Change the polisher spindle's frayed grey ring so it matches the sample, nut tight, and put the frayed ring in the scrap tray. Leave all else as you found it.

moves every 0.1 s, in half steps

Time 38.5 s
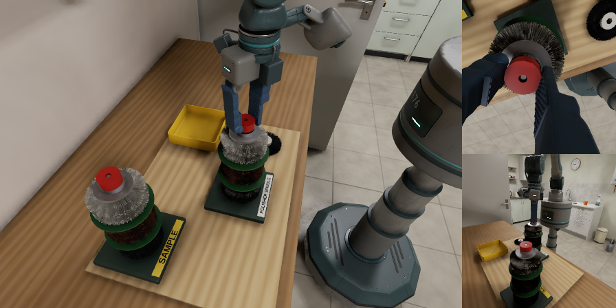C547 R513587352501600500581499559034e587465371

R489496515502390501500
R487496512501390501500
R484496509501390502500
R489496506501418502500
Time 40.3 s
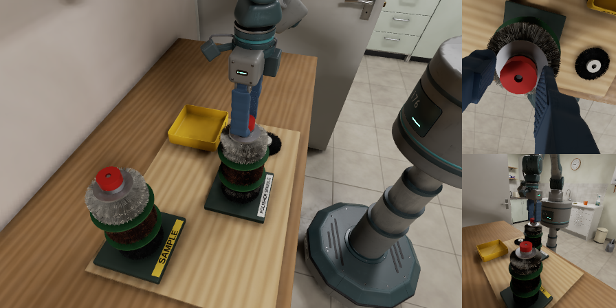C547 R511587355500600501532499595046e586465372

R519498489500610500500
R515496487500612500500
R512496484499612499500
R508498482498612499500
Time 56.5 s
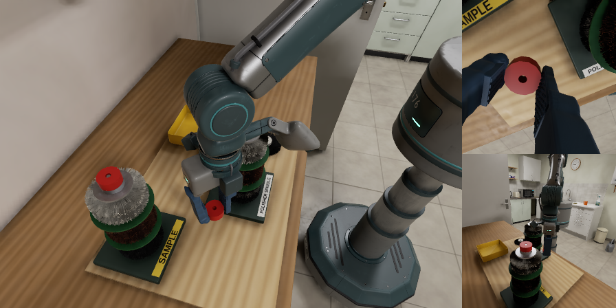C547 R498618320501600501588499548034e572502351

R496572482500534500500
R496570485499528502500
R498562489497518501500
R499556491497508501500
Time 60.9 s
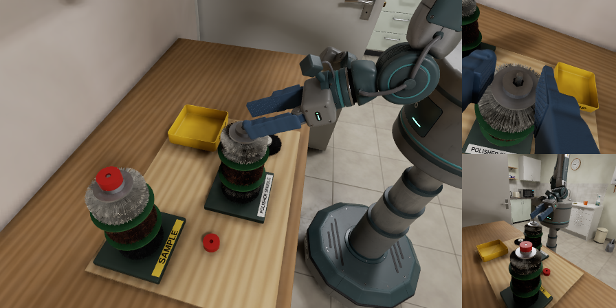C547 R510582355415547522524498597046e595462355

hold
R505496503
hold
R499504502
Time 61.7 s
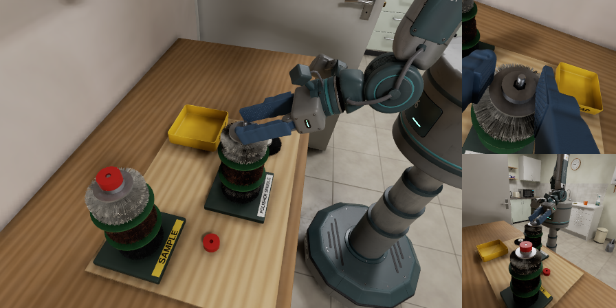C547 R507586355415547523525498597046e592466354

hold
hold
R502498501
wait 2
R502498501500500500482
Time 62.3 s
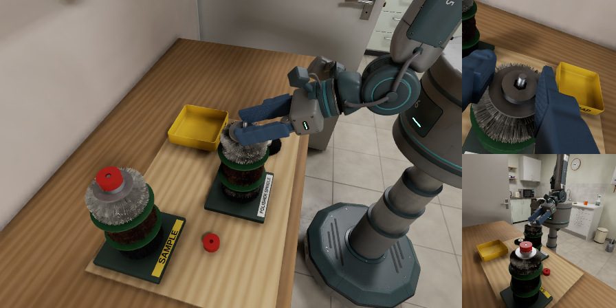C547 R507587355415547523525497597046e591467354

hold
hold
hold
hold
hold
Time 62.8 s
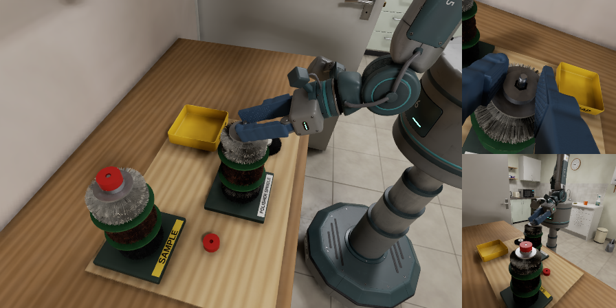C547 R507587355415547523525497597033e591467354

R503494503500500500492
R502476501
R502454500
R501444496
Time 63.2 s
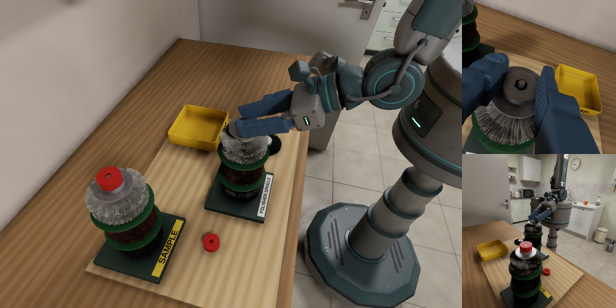C547 R507584355415547523525497597033e594464355

R495452487
R480468462
R467490438
R464520426499502502500
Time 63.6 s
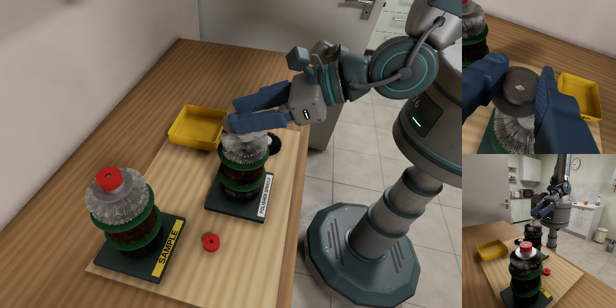C547 R502576347415547524525497597033e597462353

R465546426499504502500
R471566433
R477578444498502501500
R483586455498504501500
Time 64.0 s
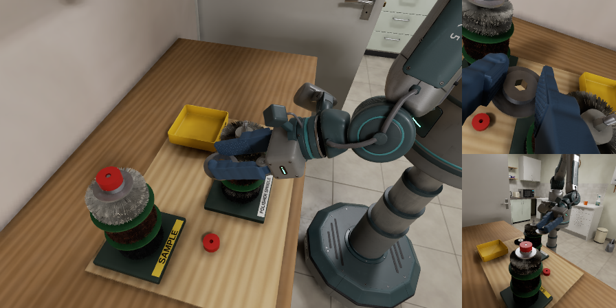C547 R496588333415547526528497596033e590478341

R487590462
R490594465500502500500
R491596469500504500500
R492598475
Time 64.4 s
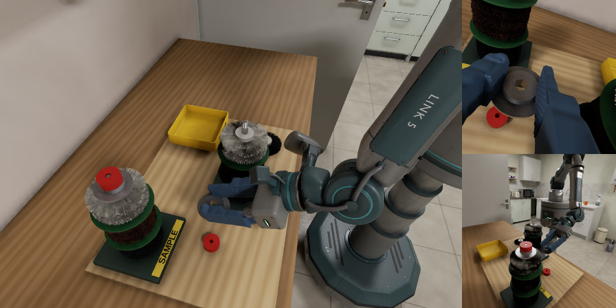C547 R492612324417547529532497595033e584498332

R495598477498502501500
R496588482
R498574488
R501554496
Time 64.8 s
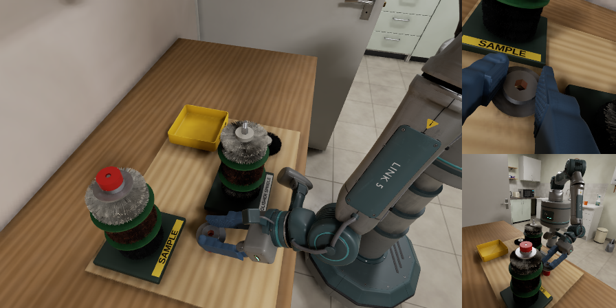C547 R490631319417547530533498594033e582518328

R503534501
R503512503
R503500501
hold
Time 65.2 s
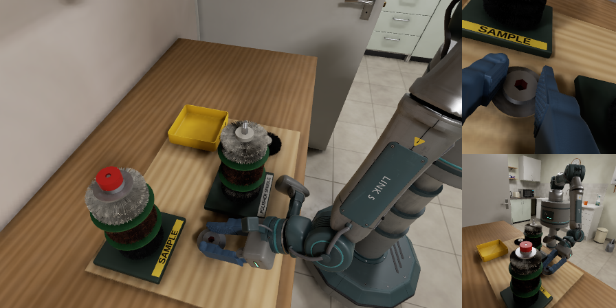C547 R490636319417547530533498594033e581523328

hold
R503498501500500500510
hold
hold
hold
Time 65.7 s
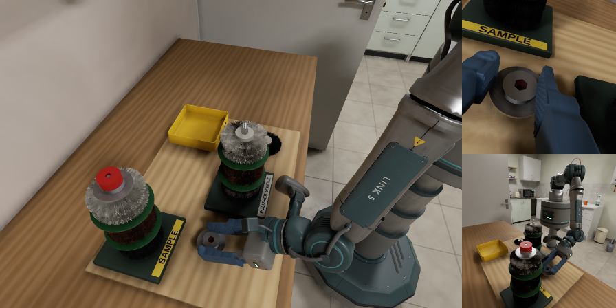C547 R490636319417547530533498594043e581523327

hold
hold
R509486501
R518466502
R530438502
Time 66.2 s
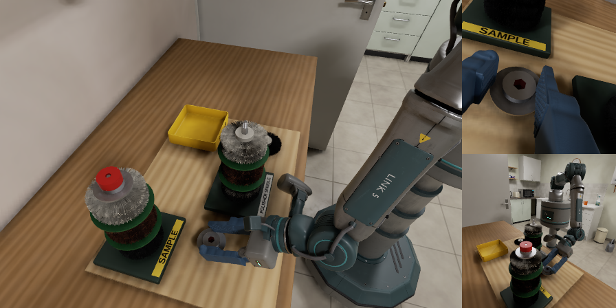C547 R492634319417547530533498594043e582519327

R546416504500498500500
R552404506
R553400514500498500500
R552400523500498500500
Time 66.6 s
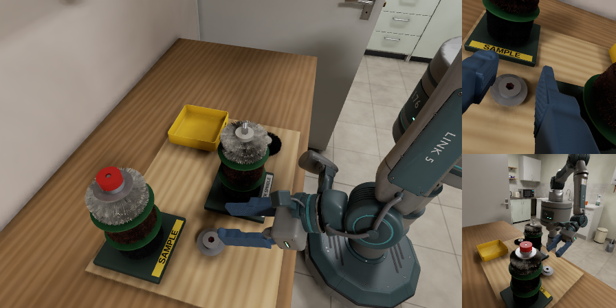C547 R502615320416547528531498595043e588498328

R550402533500496500500
R548404542500496500500
R547408553502496499500
R539416566
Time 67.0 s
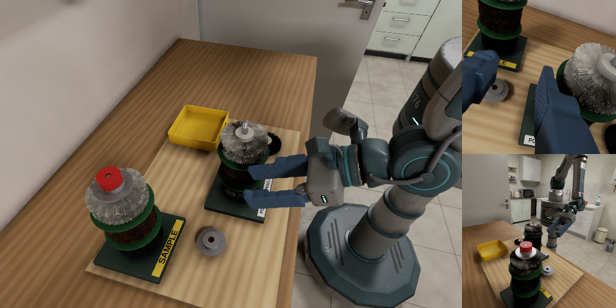C547 R511597327415547525527498596043e596476335

R530428581501498502500
R516446593501498502500
R498466598500498500500
R479490583
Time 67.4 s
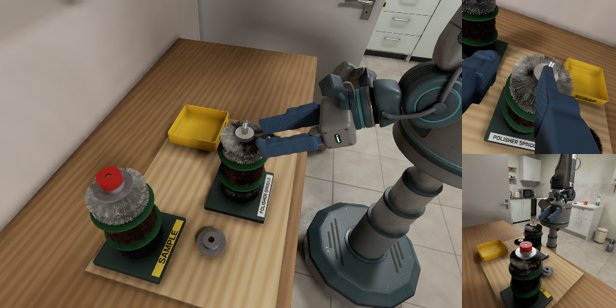C547 R516583347415547522524498597043e598463349

R465514558
R462528530
R468532512
R483522504
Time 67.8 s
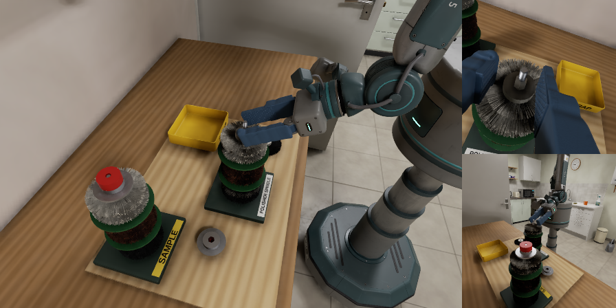C547 R507589355415547523525498597043e590468353

R495508503
hold
hold
hold
R502498501500500500484
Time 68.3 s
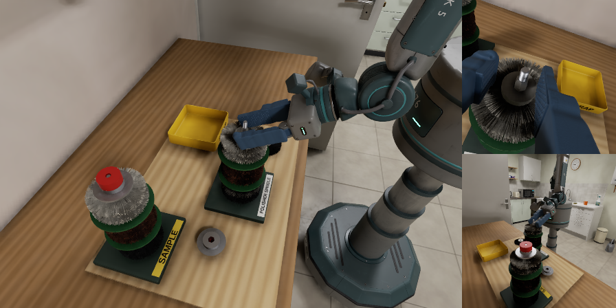C547 R507590355415547523525498597043e589470353

hold
hold
hold
hold
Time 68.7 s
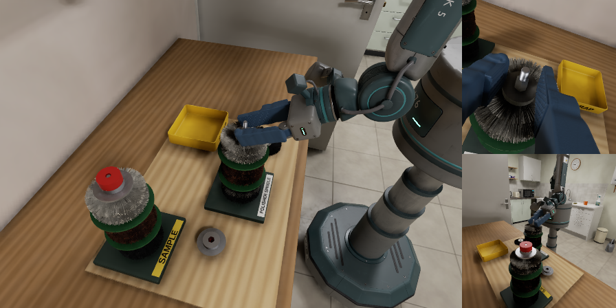C547 R507590355415547523525498597033e589470353

hold
R502484501500500500493
R502460501500500500504
R504438499
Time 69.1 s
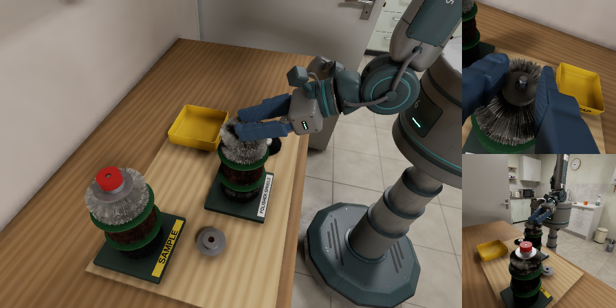C547 R507585355415547523525497597033e591467354

R504428501
R495436489
R483452471
R470476445
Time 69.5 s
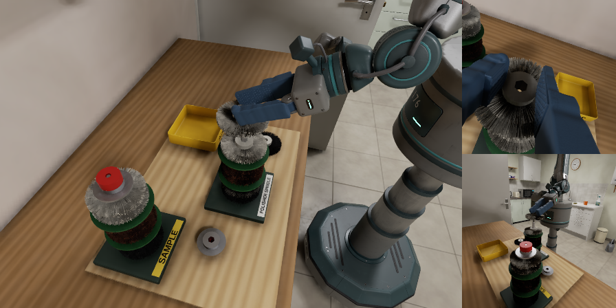C547 R505574352415547523525498597033e598459356

R463500425500502502500
R462530419500504502500
R467558426498504500500
R475578438498502501500
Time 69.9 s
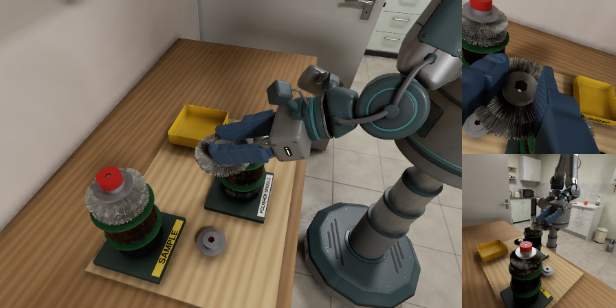C547 R496583333416547526528498596033e594469346

R482588451499502502500
R487596460501504502500
R489600464500504500500
R491602469
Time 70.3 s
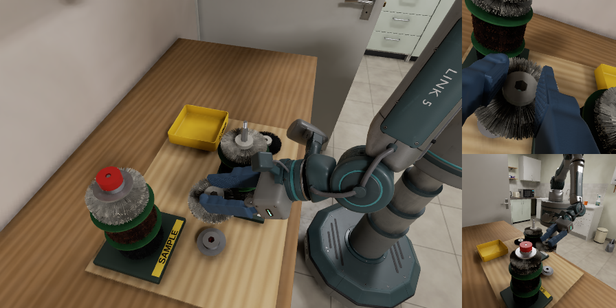C547 R492604324417547529532497595033e587489335

R492604475498502501500
R493600479498502501500
R497590484
R499572492
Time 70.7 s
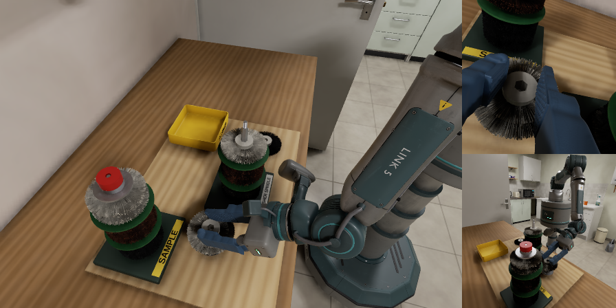C547 R490626319417547530533498594033e582511329

R501548497
R503524501
hold
R503498501
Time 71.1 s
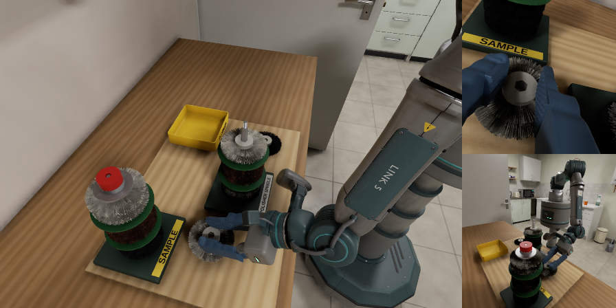C547 R490631319417547530533498595033e582517328

hold
hold
R501498504500500500510
hold
R503496501
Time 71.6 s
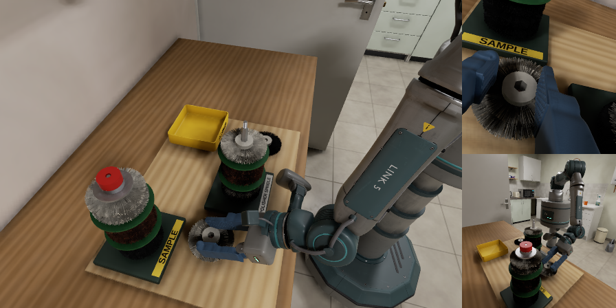C547 R490631319417547530533498595043e581518328

hold
R507486502
R516468503
R530444503
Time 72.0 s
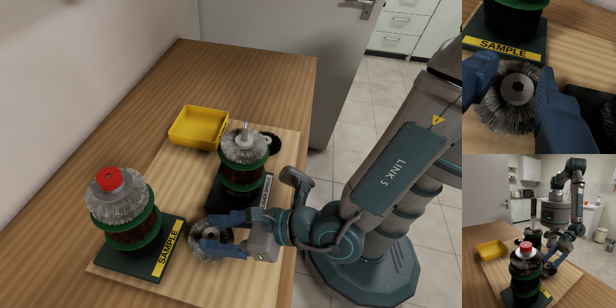C547 R492627319417547530532498595043e582514328

R544424504
R552412510500498500500
R555410520500496500500
R554412531500496500500
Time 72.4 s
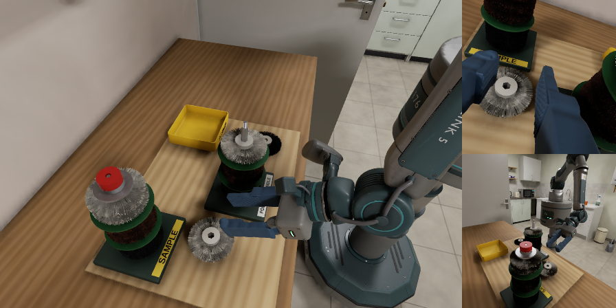C547 R503609322416547527530498595043e588495329

R553416542500496500500
R551422554
R548430565502498499500
R539440578502496499500
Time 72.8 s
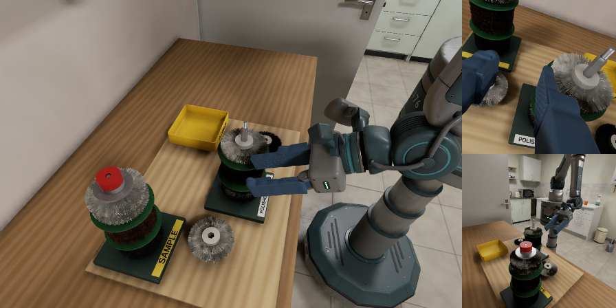C547 R513593333415547524527498596043e595476337

R531452591500496500500
R518468593500498500500
R498486583
R478504563
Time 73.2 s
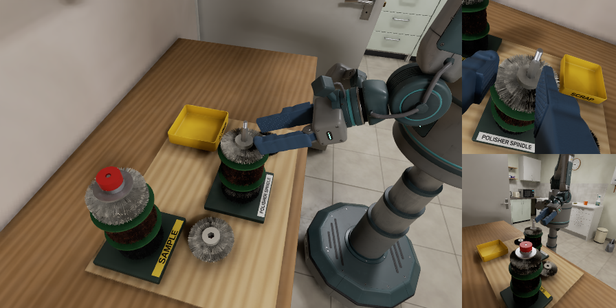C547 R515588351415547522524498597043e594467349

R464520538
R461528516500500502500
R470530505
R484522504500500500500
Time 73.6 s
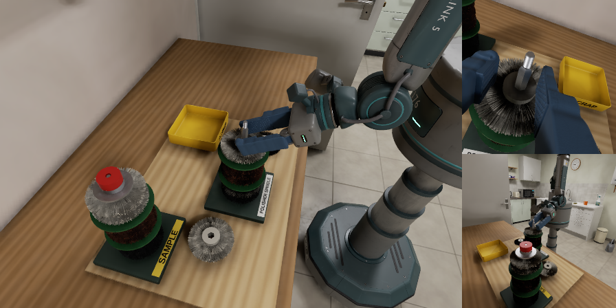C547 R507595354415547523524498597043e587473352

R495508503
hold
hold
R502498501500500500485
hold
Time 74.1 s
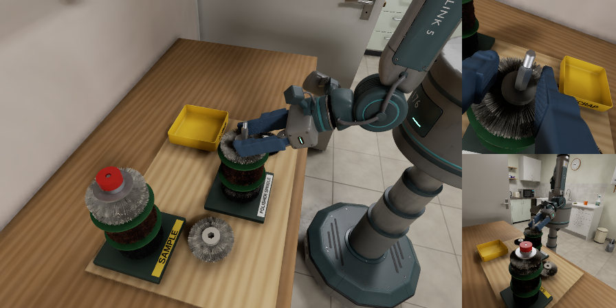C547 R507596355415547523524498597043e586474352

hold
hold
R502492501
R502472501
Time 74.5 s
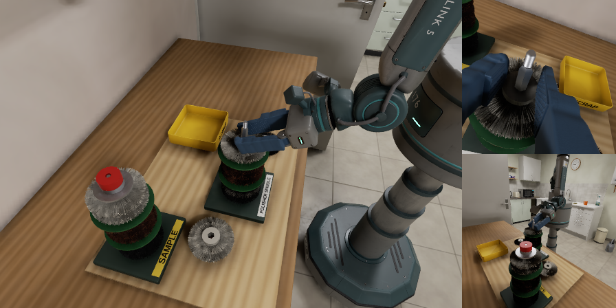C547 R507595355415547523524498597033e587474352

R502446501500500500493
R504422501
R502410500498500500504
R498422492
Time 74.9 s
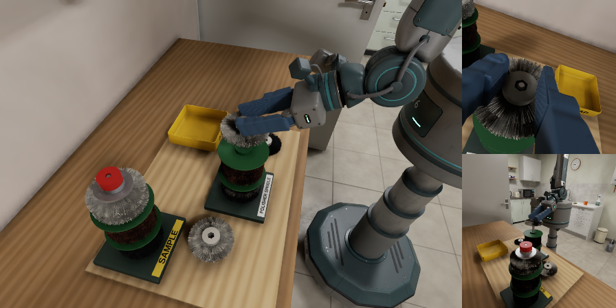C547 R507581354415547522524498597033e595462356

R491446481
R474472453500502502500
R460490427
R460520415500504502500
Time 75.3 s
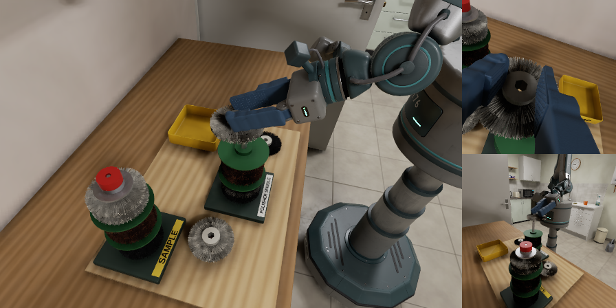C547 R501574345415547524526498597033e598461353

R467548418500504500500
R473572431500504500500
R478584444
R483592455499502502500
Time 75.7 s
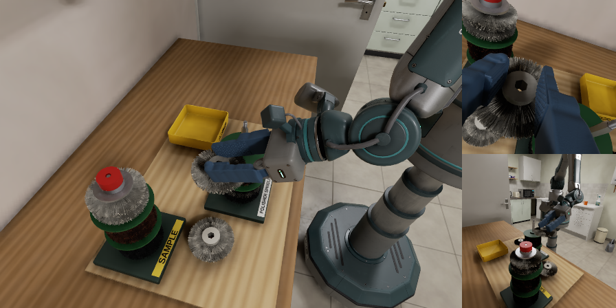C547 R494588329416547527529497596033e591477340

R487598462499504502500
R491602469498504501500
R492602475500502500500
R494596481500502500500
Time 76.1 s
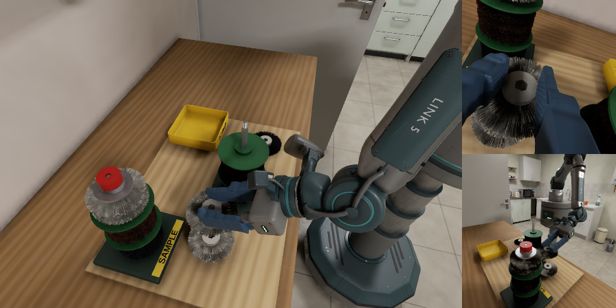C547 R491608322417547530532498595033e585499331

R496584489
R500560494
R502536499
R503514503
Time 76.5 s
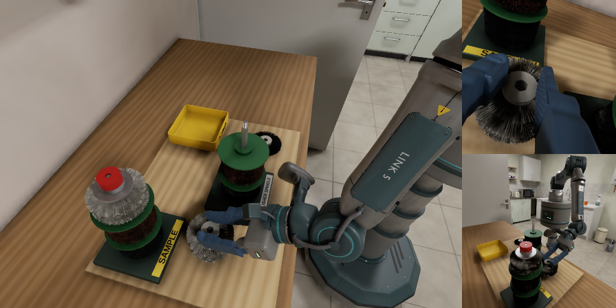C547 R490625319417546530533497594033e582513328

R503502503
hold
hold
R503496501500500500510
hold
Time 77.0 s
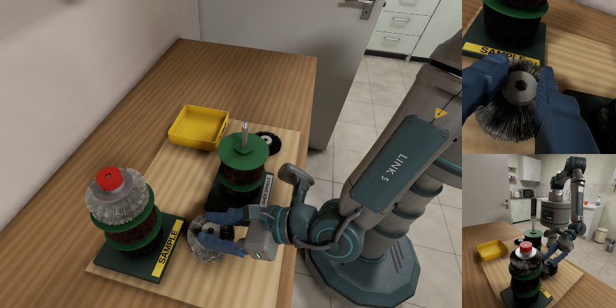C547 R490626319417547530533497594033e582513328

hold
hold
hold
hold
R508486504
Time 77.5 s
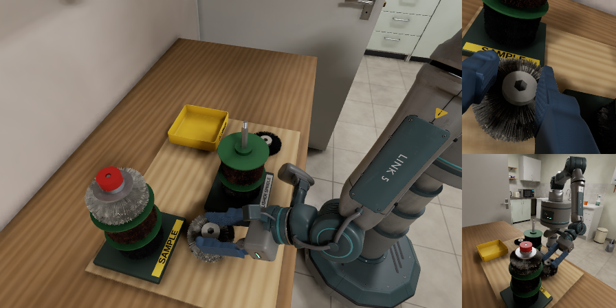C547 R490626319417547530533497594043e582513328

R518466502
R531442504
R546422510500498500500
R556414523500496500500
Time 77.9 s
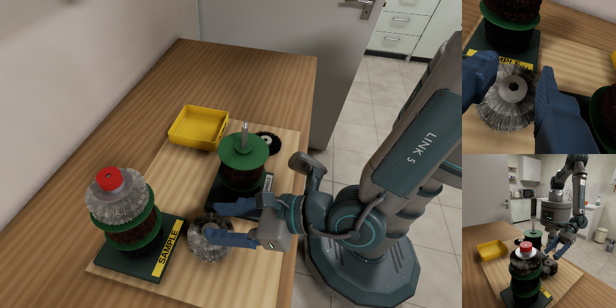C547 R496615320417547529532498595043e586501329

R560414537500496500500
R560424552500496500500
R558434568500496500500
R553446582500496500500
